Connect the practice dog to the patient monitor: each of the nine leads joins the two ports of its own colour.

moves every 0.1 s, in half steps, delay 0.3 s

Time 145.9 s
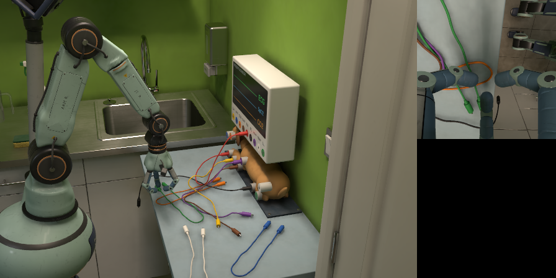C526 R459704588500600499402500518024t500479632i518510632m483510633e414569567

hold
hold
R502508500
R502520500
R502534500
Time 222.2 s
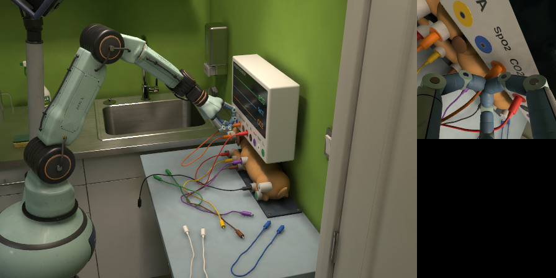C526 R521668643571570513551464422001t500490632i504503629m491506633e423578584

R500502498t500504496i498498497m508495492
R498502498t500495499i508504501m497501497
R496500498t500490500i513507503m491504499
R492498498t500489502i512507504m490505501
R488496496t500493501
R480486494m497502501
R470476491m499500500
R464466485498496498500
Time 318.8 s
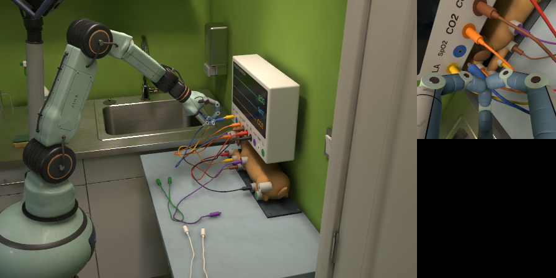C526 R507667649569570518433572482001t500492629i509502633m492502633e416574582

hold
hold
R506496500
R512494502500502502500
R514496506
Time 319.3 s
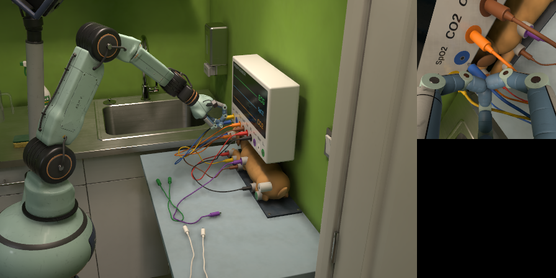C526 R512670651569569519433572481001t500492629i509502633m492502633e421577585

R514498506500502502500
R512502506500502502500
R510504506
R512504506
R514500504
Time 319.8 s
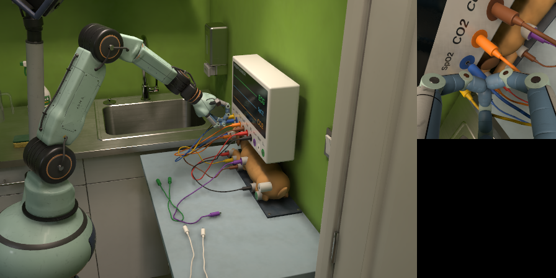C526 R515669652569571518432571482001t500492629i509502633m492502633e422578586

R518500504t500505498m515494489
R524500507
R530500509
R532502509t500505498
R536504511
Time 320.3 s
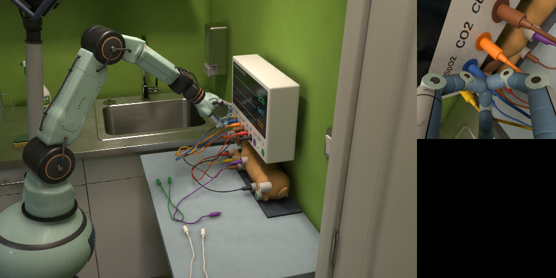C526 R518669653568571518432571482001t500493629i509503633m492504633e424579588

R534506511t500503498
R526508509
R516510506
R508510504
R502508502
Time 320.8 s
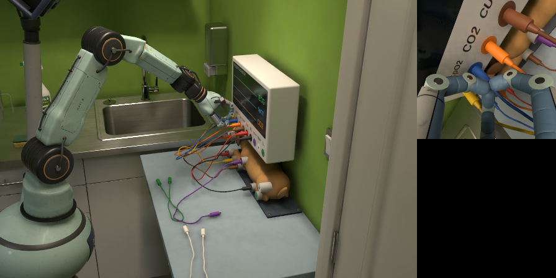C526 R519668653568571518431571482002t500496628i510507632m492507632e425581588

hold
R506506502
Ri484492489
hold
Rt500504498
R506504502t500500499i490495492m509495492
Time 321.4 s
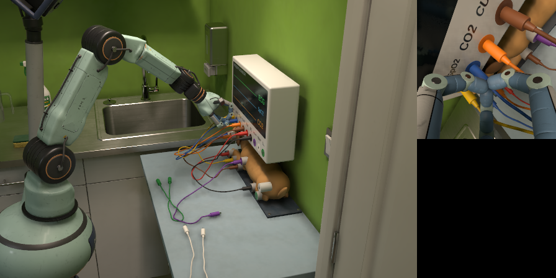C526 R518669653569571518432571482001t500494629i509504633m492505632e424580588

R504504502t500492502i500501497m498501497
R502504502t500487504i508506500m491506500
R498502500t500486505i509507501m490507501
R494502500t500487505i509507501m490507502
R488498498t500496501i507506501m492506502
R476486495i506505501m493505502
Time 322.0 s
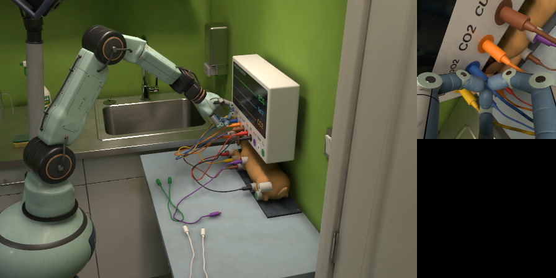C526 R519669653569571518432571482011t500486630i512506631m488506631e424580588

R466474491t500502499
R458468485498494498500i502501501
R453466477494484498500t500501500i498498500m500500501
R449486467488470498500i497497500m503498500
R445512459482456496500
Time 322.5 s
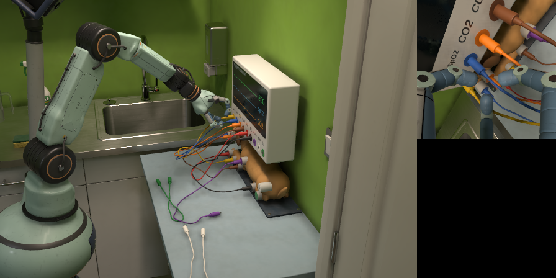C526 R513665652569570518432571482031t500479632i521513633m479513633e420577585

R441536453478446497500m503498499
R439550451478444501500
R453546461484456502500
R467536471490470502500
R473534477492476504500
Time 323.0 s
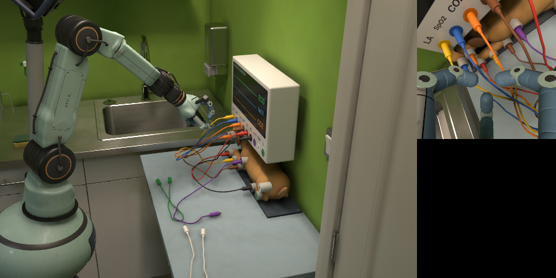C526 R497667641561572532448568448026t500480633i518510633m482511633e410569573

R475532477492476504500
R471536475492474504500
R459548465492464504500
R449560455492454504500
R441568449494446508500
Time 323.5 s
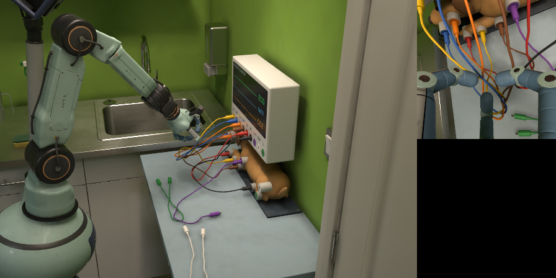C526 R488677634549577541465561429025t500480633i518510633m482511633e408568568

R431578442496442514500
R427580440502442520500
R431574444505446524500
R443562453505456524500
R461544465506470518500
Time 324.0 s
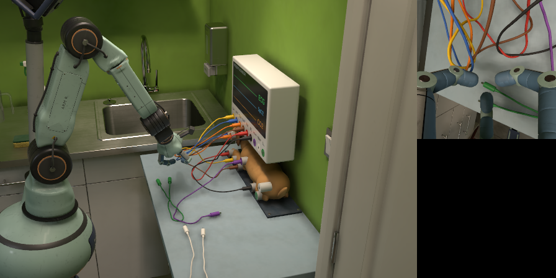C526 R472694621520582554497555417025t500480633i518510633m482511633e414569567

R478522479504484510500
R490508492
R498502500500498502500
hold
hold
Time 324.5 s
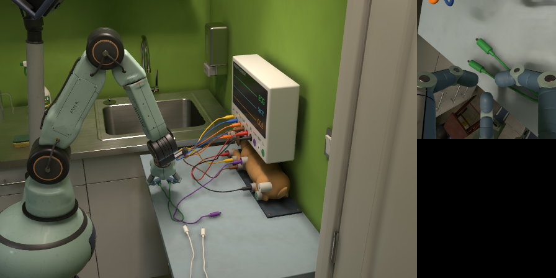C526 R460706611491580560513561421025t500480633i518510633m482511633e430577566

R498502506
R494504514
R487510526498502500500
R483516536
R481526536
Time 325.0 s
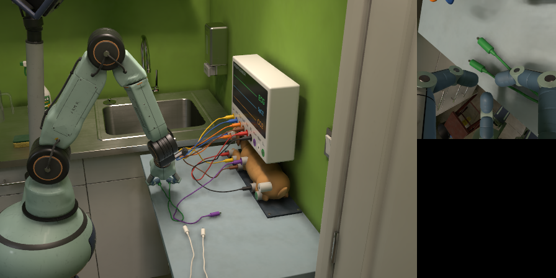C526 R459707612490580560513560421025t500480633i518510633m482511633e430577566

R485534528
R494536518
R498534508i499500500m501499500
R498528502t500504500i495498500m504497500
R500518500m504497500
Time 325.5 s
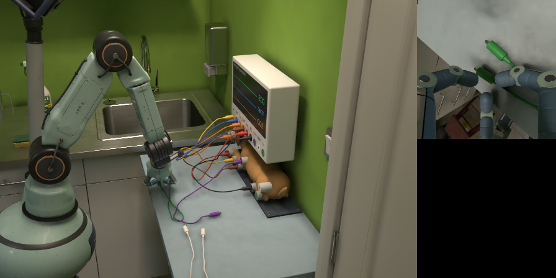C526 R455713620491580559512560421025t500480633i518510633m482511633e433580572

R498512500t500504500i496499500m505498500
R498510502500500502500t500504500i495500500m505500500
Rt500499500i495501501m505500501
Ri495501501m505500500
Ri495501501m500502500
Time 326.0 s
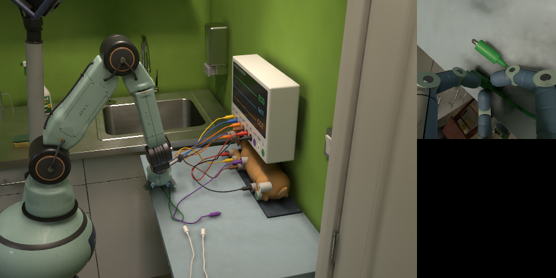C526 R455718620491580559512559421016t500484633i516505632m486505632e438583574

R500510502i494501500
R498508502
R498504502i499504500m500503501
R498496502t500503499i496502498m503501499
R498486502t500504498i495501497m505500498
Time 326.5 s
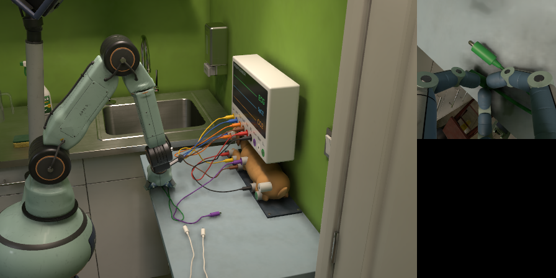C526 R455718620491580559512559420012t500482632i511502632m488504631e438584574

R498474500i495500498
R500464500
R500466500t500501500i496499499m504499499
R500474500i496499498
R500486500t500501500
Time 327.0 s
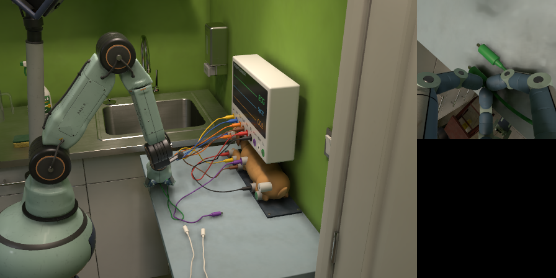C526 R455714620491580559512560421007t500486631i509504631m490505631e435581573

Rt500501500i495499498m504498498
hold
Rt500501500
Rt500502500m505498497
R502492500t500504499i492497495m508497495
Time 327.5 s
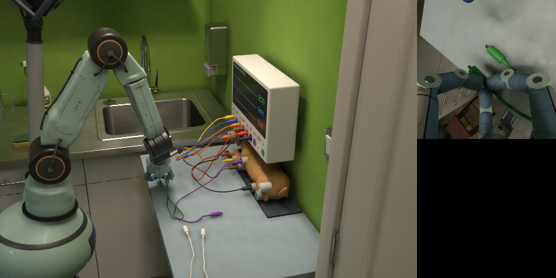C526 R455709620491580559512560421006t500487631i509504632m490504632e430578571

R504480498500502500500t500505498i490496493m510496494
R516464490502512500500m510495493
R534450481504524502500t500503499i489496493m511496493
R555444469506538502500
R573444460510550502500t500503499m511496493
